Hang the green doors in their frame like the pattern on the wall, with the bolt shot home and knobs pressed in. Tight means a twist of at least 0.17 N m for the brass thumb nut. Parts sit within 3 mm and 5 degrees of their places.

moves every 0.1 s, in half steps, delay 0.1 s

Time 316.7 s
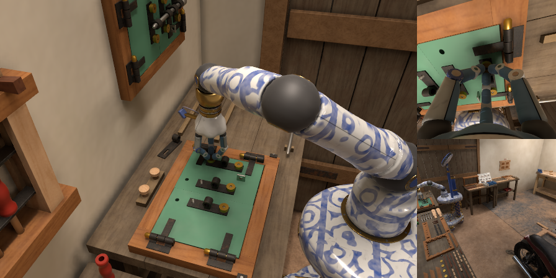C540 R501670440500600500572500569007t500488647i510506646m490505647e537579373

R500500500500380500500
R500500500500380500500
R500498500500378500500e522472530
R500500500498378499500
R500500500498380499500
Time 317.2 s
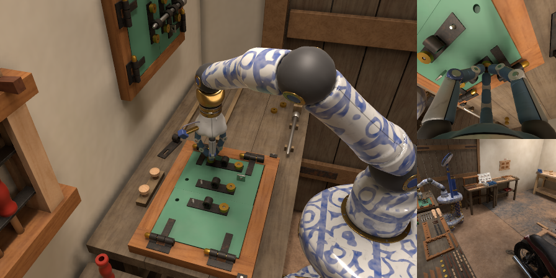C540 R501670440500600500480500598007t500488647i510506646m490505647e542572378

R500500500499380502500e521478531
R500500500499378502500
R500500500500378500500
R500498500500380500500
R501498498500380500500e517488526
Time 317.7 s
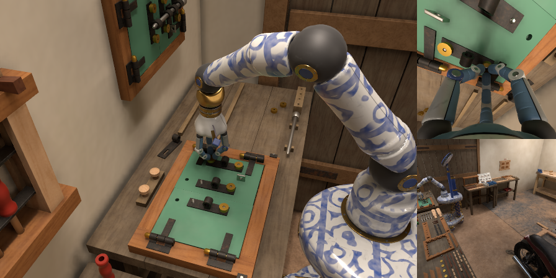C540 R501670440500600500403500525007t500488647i510506646m490505647e548567387

R500500500500380500500
R500500500500380500500
R500500500500378500500
R500500500500378500500
R500500500500380500500e512494523
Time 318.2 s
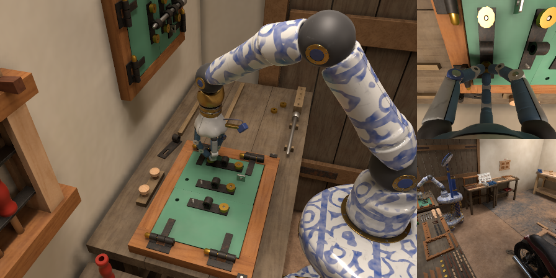C540 R501670440500600500443500418007t500488647i510506646m490505647e554563396

R500498500500380500500
R501500498500378500500
R500500500500378500500
R500500500500380500500e511498520
R500500500500388500500e513498527
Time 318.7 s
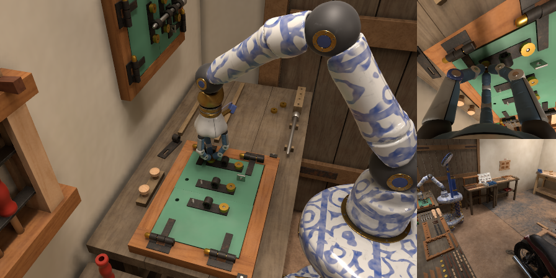C540 R501670440500600500539500408007t500488647i510506646m490505647e557562402

R500500500500428500500
hold
hold
hold
R500508500
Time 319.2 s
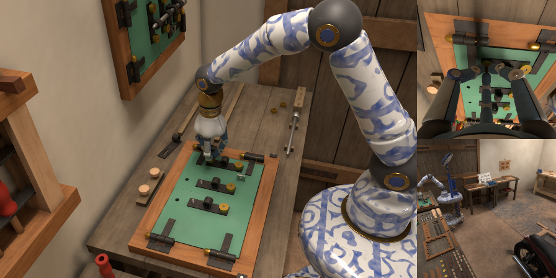C540 R501670440500600500574500433007t500488647i510506646m490505647e559562405

R500514500500508500500e499506513
R500512500500548500500e498504509
R502510501500594500500
R500510500498618499500
R500510500498624499500t500501500i500501501
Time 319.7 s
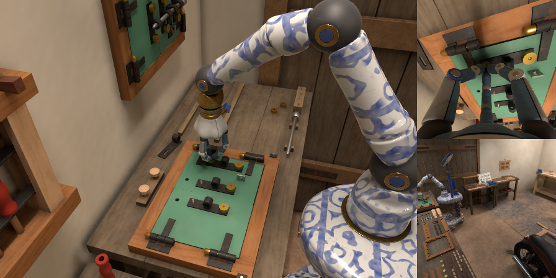C540 R501671440500600500537500407007t500488647i510505646m491505646e558562406

R500508500500624500500
R503508500501624498500i500502502m499501502
R503510500500622497500e478510470
R500510500498622499500i501502502
R500510500501624498500
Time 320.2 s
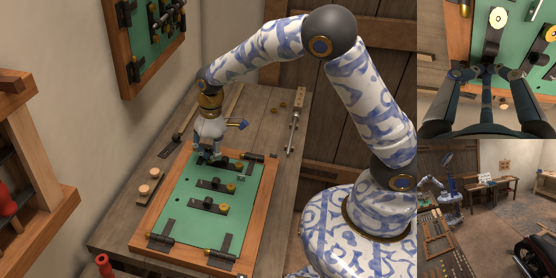C540 R501671440500600500433499426006t500488647i509504646m490506646e555563399

R503510500501624498500
R503510500500624497500t500502499i502503502
R503510500498624499500t500501499e475516471
R501510498498624499500i502503501m498500501e474518466
R501510498500622500500
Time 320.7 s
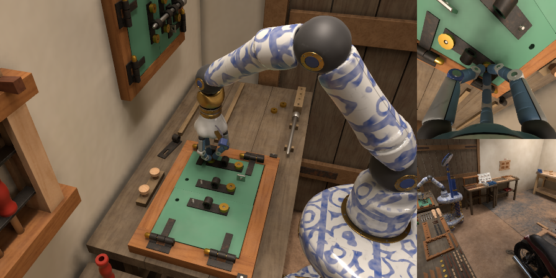C540 R501671440499600500404499528006t500489646i509505647m491507647e550565392

R500510500500622497500i503504501
R500510500500624497500
R500510500500624500500t500499501m498499502
R501510498500622500500i503504502m497499502e475526465
R500510500500622500500e472530465
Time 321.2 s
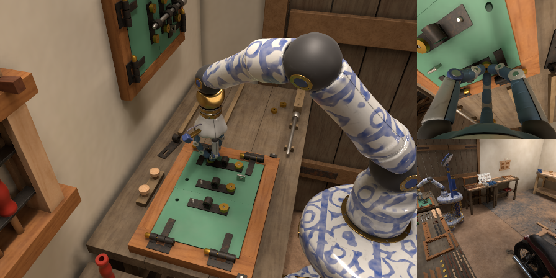C540 R501671440500600500483500598006t500489646i510506646m491506646e545569384

R498510499500622500500e474530466
R498510499500624500500i502502502e472532468
R500510500500624500500m496498502e474534469
R500510500500624500500e474536469
R500510500500622500500
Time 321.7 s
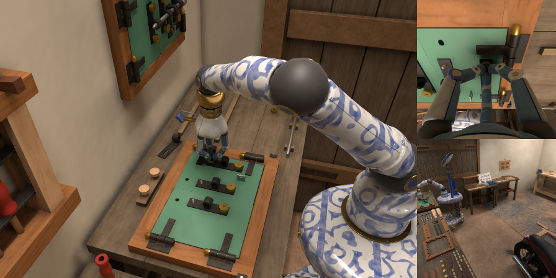C540 R501671440500600500581500559006t500489647i510506647m491506647e539576376

R497510500501622498500t500499500m495499501
R497508500501616498500
R497502500500574500500i503502502
R500494500500520500500
R500494500500456500500
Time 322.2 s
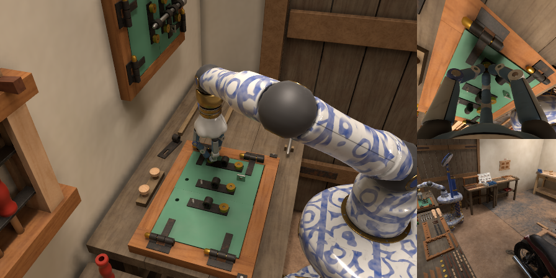C540 R501671440500600500597500477008t500488647i510507647m488505647e534584370

R500496500500408500500t500501500i501500500m501501500e515474516
R500498500500384500500i499498498m503501499
R500498500500380500500i498498498
R500498500499378502500e522470527
R500500500499380502500
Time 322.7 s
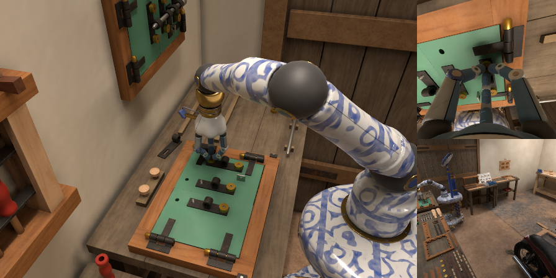C540 R501670440500600500579500561008t500489647i511506647m489506647e539577375

R500500500500380500500
R500500500500378500500
R500500500500378500500
R500500500500380500500e519480527
R500498500500380500500
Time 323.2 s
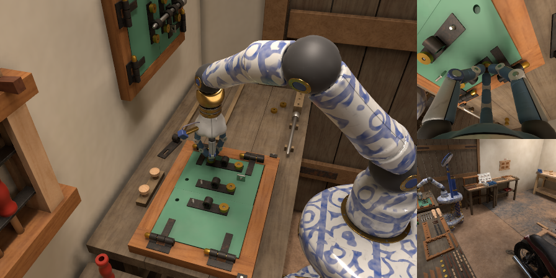C540 R501670440500600500470500595007t500489647i510506647m490506647e546569384

R500500500498380499500
R500500500498380499500
R500500500500378500500
R501500498499378502500e517488526
R500500500499380502500
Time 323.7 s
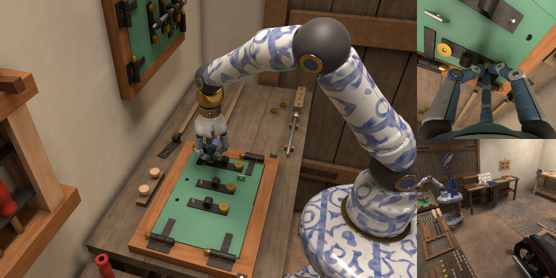C540 R501670440500600500403500525007t500489647i510506647m490506647e550565391

R500500500500380500500
R500498500500380500500
R500500500500378500500
R500500500500378500500
R501500498500380500500e511496520
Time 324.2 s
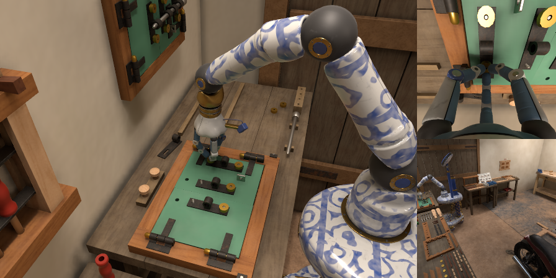C540 R501670440500600500444500417007t500489647i510506647m490506647e555562400

R500498500500380500500
R500500500500380500500
R500500500500378500500
R500500500500378500500
R500500500500388500500
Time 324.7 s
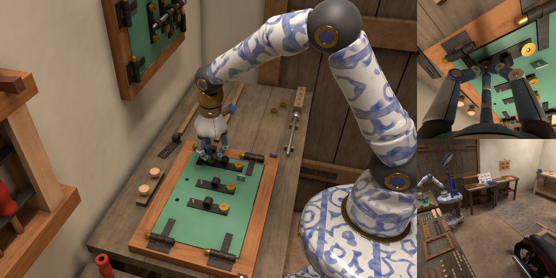C540 R501670440500600500549500413007t500489647i510506647m490506647e559562406

R500500500499430502500
R500500500497474500500
hold
R500500500500500500500
hold
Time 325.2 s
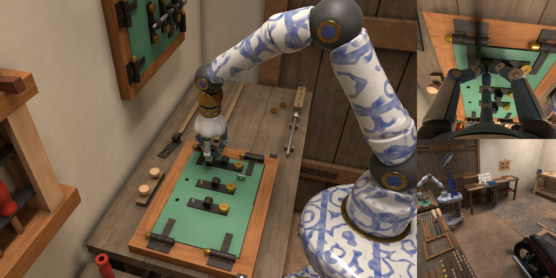C540 R501670440500600499574500433007t500489647i510506647m490506647e560562408

R501508498
R500516500500508500500e498506509
R500512500500550500500e496504505
R500510500500596500500
R500510500498618499500t500499501
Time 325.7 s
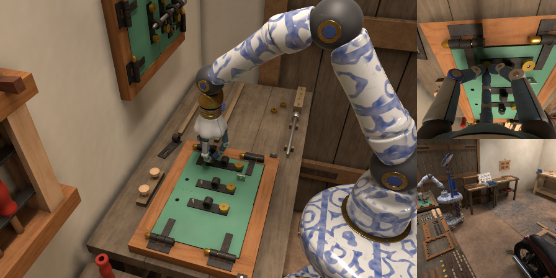C540 R501671440499600500556501417007t500489646i510506646m489506647e560562409

R503510500498622499500i500499501
R503510500500624497500t500498501
R501510498500624497500i500499501
R501510498498622499500
R503510500500622500500e480508472
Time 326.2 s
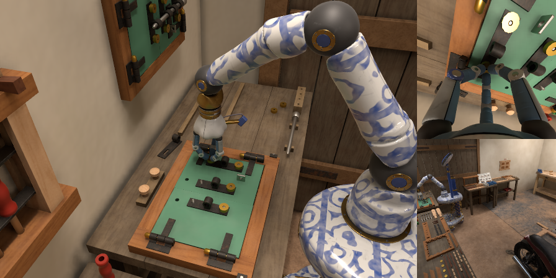C540 R501671440500600500451500413007t500489646i509506646m489506647e557562403

R503510500500624500500
R501510498500624500500
R501510498498624499500i502500501m502499499
R501510498498622499500t500497501
R501510498500622500500
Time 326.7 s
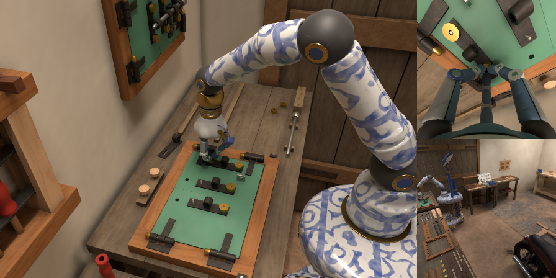C540 R501671440500600500400500506007t500489646i509506646m489506647e553564396

R501510498500624500500e476516466
R501510498498624499500t500497502i503500502m503499499
R501510498500624497500
R501510498501624498500m503498499
R500510497501622498500
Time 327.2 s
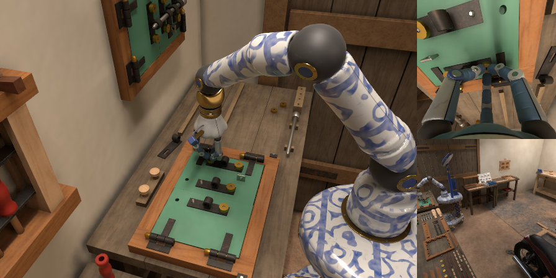C540 R501671440500600500461500592007t500489646i509505646m490507647e548567389

R500510497500622500500t500496502e475524465
R500510497500624500500i503501502e472528462
R500510497500624500500
R498510499501622498500m503497498
R498510499501622498500
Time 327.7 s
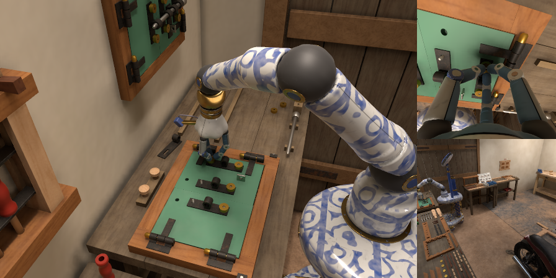C540 R501671440499600500566501575006t500489646i509505646m490506647e542572380

R498510499500624500500t500496502i504502502
R498510499500624500500e471540469
R497508500498614499500e472542471
R497502500500572500500i504503502
R499494502500522500500m503497498
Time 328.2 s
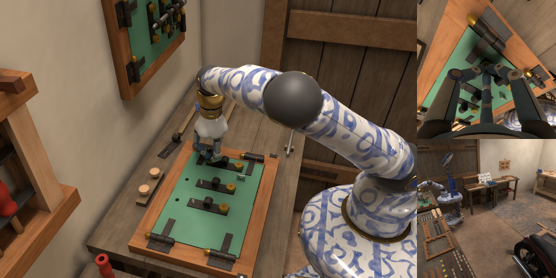C540 R501671440500600500598500481007t500489646i510505646m490506647e536580372

R499492502501458498500t500496502
R499496502500406500500t500501499i500501500m500499499
R500498500500384500500t500503499i498499499m498501501
R500500500500380500500m498502501
R501500498500378500500t500502499i498499499e519474527
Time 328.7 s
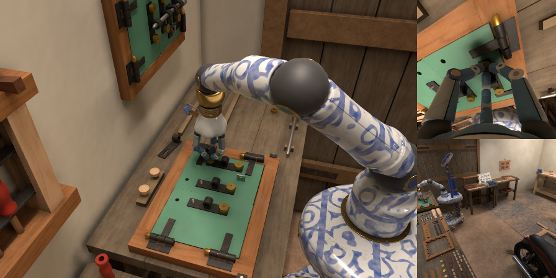C540 R501671440500600500591500541008t500487647i512507648m491504646e539576375

R500500500498378499500m499501501
R500498500500378500500
R500498500500380500500
R501500498500380500500
R500500500500380500500
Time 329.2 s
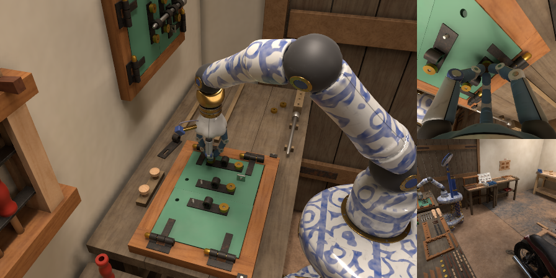C540 R501670440500600500503500600008t500489647i511506647m490506647e545569383

R500500500498378499500e518486529
R500500500498378499500
R498500499499380502500
R500498500499380502500
R500500500500378500500
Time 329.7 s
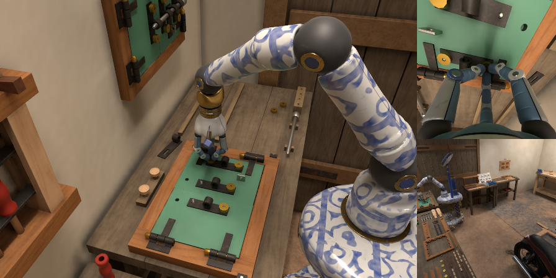C540 R501670440500600500407500536008t500489647i511506647m490506647e552564393

R500500500500380500500e512494523
R500500500498380499500
R501500498498378499500
R500500500500378500500
R500500500500380500500
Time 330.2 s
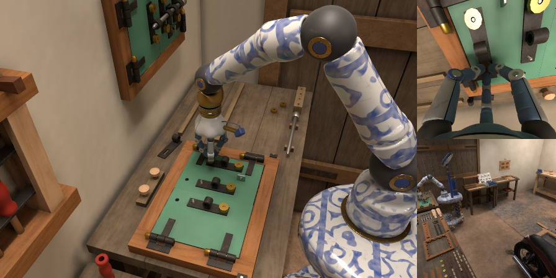C540 R501671440500600500420500441008t500489647i511506647m490506647e555563399

R500500500500380500500
R500500500499380502500e511498520
R500498500499378502500
R500500500500378500500
R500500500500380500500
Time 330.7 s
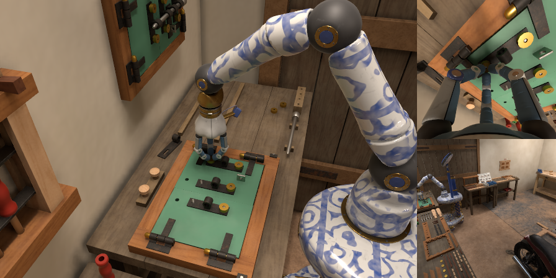C540 R501670440500600500529500404008t500489647i511506647m490506647e559562406

R500500500500388500500
R500500500500428500500
hold
R501500498499496502500
hold
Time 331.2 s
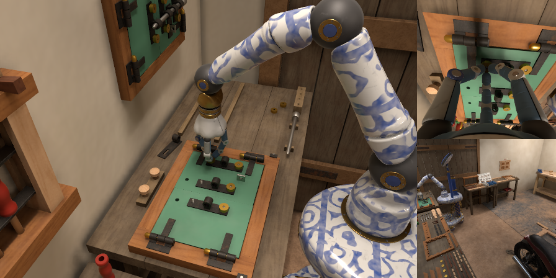C540 R501671440500600500574500433008t500489647i511506647m490506647e561562409

hold
R500508500
R500514500500508500500
R500512500500550500500
R499512502501596498500
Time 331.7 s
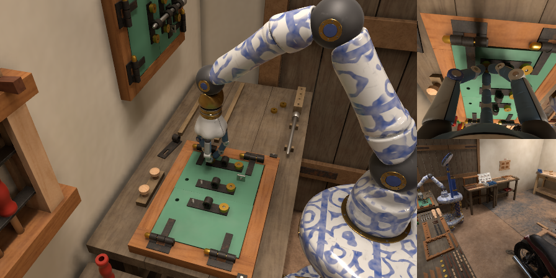C540 R501671440499600500570500428007t500489646i510506646m490506647e561562410

R499510502500618497500e478506473
R500510500498622499500i499500500e478506470
R502510501500622500500
R502510501501622498500
R503510500500624497500
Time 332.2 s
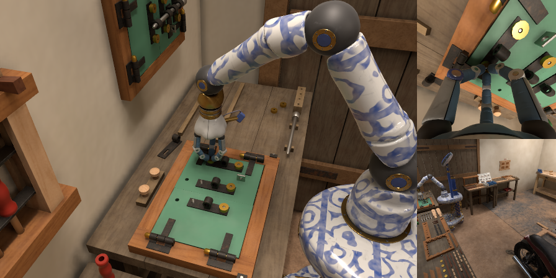C540 R501671440499600500472500404007t500489646i510505646m490506646e557562403

R503510500500624497500t500499501i499501501
R503510500500624497500
R503510500501622498500
R503510500500622500500m500498500e477512469
R503510500498624499500t500498501
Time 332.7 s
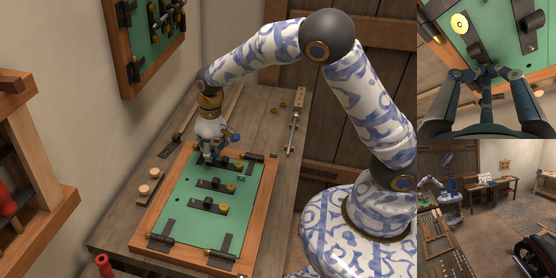C540 R501671440499600500401499483006t500489646i509505647m490507647e553564397

R501510498498624499500i500502500
R501510498500624497500m501498500
R501510498500622497500
R501510498500622500500t500497501i501501501m501497500
R501510498500622500500e475520465
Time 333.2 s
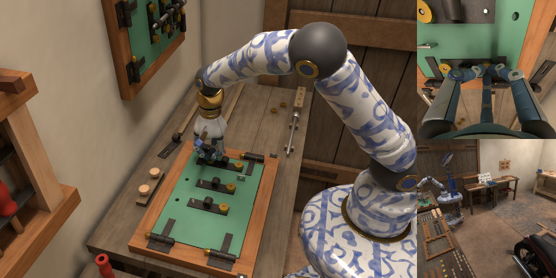C540 R501672440500600500442500581006t500489646i509506646m490507646e548567390

R500510497500624500500m500497500
R500510497500624500500i501501501
R500510497500622500500
R500510497498622499500i502501501m499498501
R498510499498622499500e472536465
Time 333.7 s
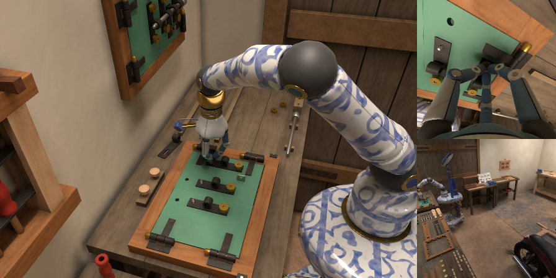C540 R501672440499600500547500588005t500489646i509506646m491505646e543571381

R498510499501624498500t500497502m498499501
R498510499501624498500
R497510500500622500500m497500501
R497508500500614500500
R497502500501574498500
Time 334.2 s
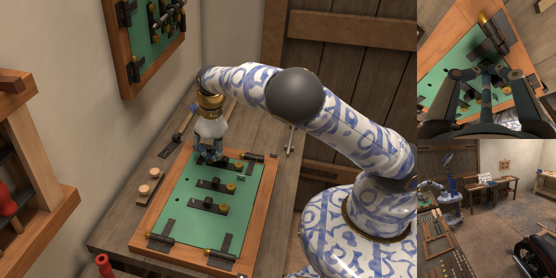C540 R501672440500600500600500497005t500489646i509506646m491505646e537579373

R499494502501520498500t500496502i503501502m497500501
R500494500500456500500i502501501e506490505
R501496498500408500500t500501499i500499500m500501500
R500498500500384500500i499499499
R500498500500380500500t500502499
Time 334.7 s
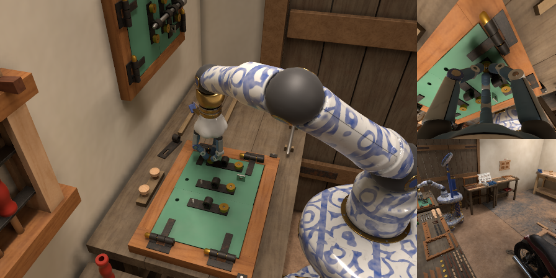C540 R501671440500600500598500520010t500487648i511506648m489505647e537579373

R500500500500378500500m501500499e520472528
R500500500500378500500
R500500500500378500500
R500498500498380499500
R500500500498380499500e519480530
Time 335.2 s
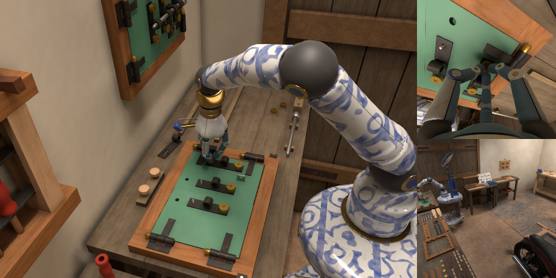C540 R501671440500600500524500597007t500488647i510506647m490505646e543571381

R500500500499380502500
R501500498499378502500
R500498500500378500500
R500500500500380500500e515490526
R500500500500380500500
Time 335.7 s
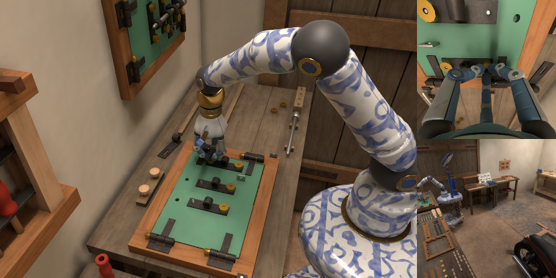C540 R501671440500600500424500565007t500488647i510506647m490505646e549566389

R500500500498380499500
R500498500498380499500
R500500500500378500500
R500500500500378500500
R500500500500380500500e513496522
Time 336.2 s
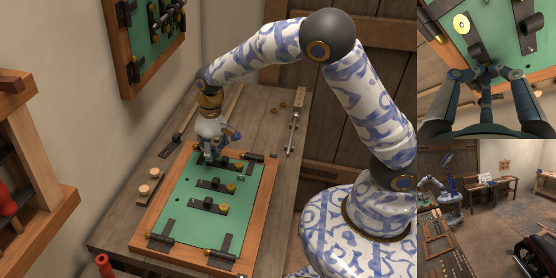C540 R501671440500600500413500450007t500488647i510506647m490505646e554563398

R500500500499380502500
R501500498499380502500
R500500500500378500500
R500500500500378500500
R500500500500380500500
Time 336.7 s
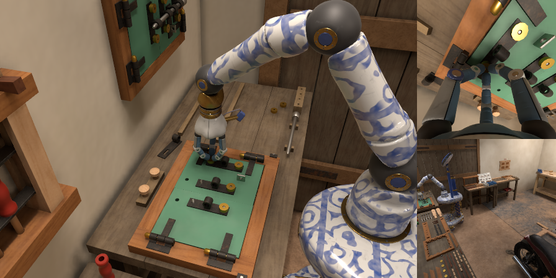C540 R501671440500600500496500400007t500488647i510506647m490505646e558562403

R500498500500380500500e508498518
R500500500500386500500
R500500500500428500500
R500500500
R500500497500496500500
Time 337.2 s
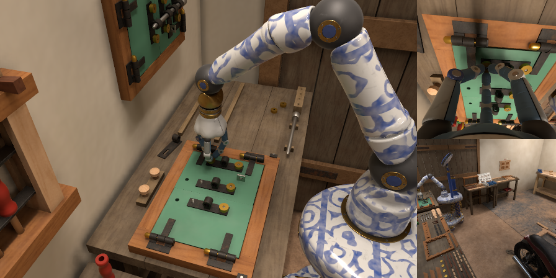C540 R501671440500600500574500432007t500488647i510506647m490505646e560562409

R500500500
hold
hold
hold
R500508500
R500516500500508500500
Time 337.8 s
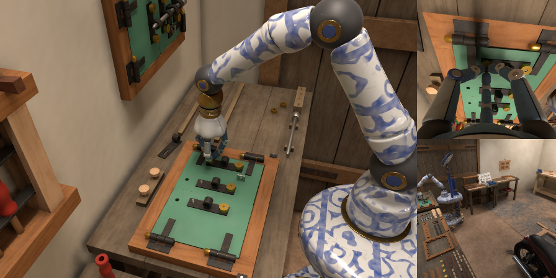C540 R501671440500600500574500433007t500488647i510506647m490505646e560562409

R500512500500550500500
R500510500500594500500m500501501
R500510500500618500500i500501501
R500510500500622500500t500501499
R500510500500624500500e480506472
